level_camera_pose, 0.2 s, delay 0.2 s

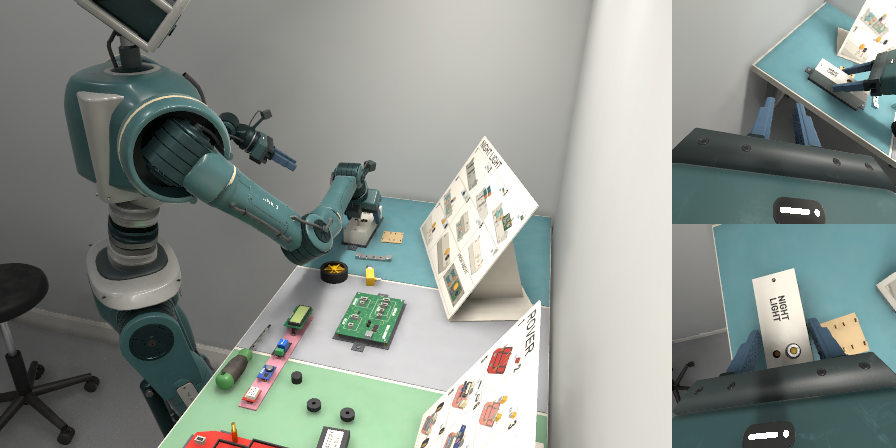R 67 690 1423, 20 80 56, 95 0 -33, 67. L -133 593 1573, 82 57 8, 12 -2 -99, 27. Base. Camera 732, 0 45 89, 100 1 0
R517673606520580556595500467067 L467648643582557508512498401027 B500500500

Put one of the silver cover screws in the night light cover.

R517670605520580556595500467066
